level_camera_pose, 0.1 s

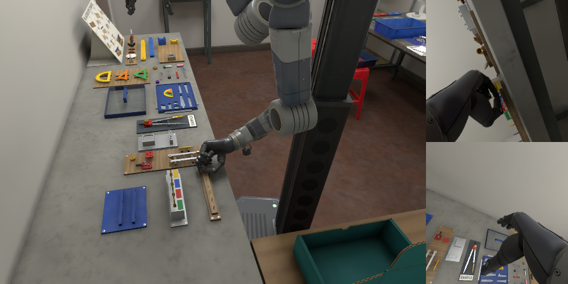R -181 231 907, 0 100 0, -100 0 7, 96, tips 15 -12 123, 21 106 124, 4 106 125, -13 107 122, -28 104 102. L -28 671 689, -38 32 -87, 92 -1 -40, 0, tips 17 -38 106, 19 -52 107, 6 -44 73, -10 -40 65, -21 -39 59. Base. Camera 700, 0 62 78, 100 0 0
R455558477500600500400500507096t500500500i500500500m500500500r500500500l500500500 L493668422462532413592499460000t500500500i500500500m500500500r500500500l500500500 B500500500

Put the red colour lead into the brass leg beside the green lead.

L493667422t500496501i500501501m500500502r500500502l500500502
